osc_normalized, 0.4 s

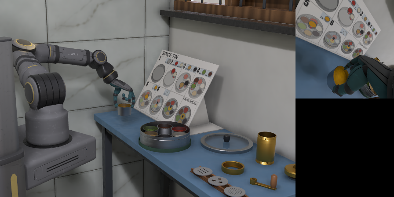R 527 71 886, 1 0 -100, 54 -84 1, 35, tips 13 7 104, 12 71 105, 5 37 55. Base. Camera -802 -1004 1384, 78 56 -27, 59 -81 1

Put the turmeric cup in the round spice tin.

[-0.179, -0.682, 0.107, 0.000, 0.000, 0.000, 0.51, 0.000, 0.000, 0.000, 0.000, 0.000, 0.000, 0.000, 0.006, -0.003, 0.000, 0.000, 0.000]
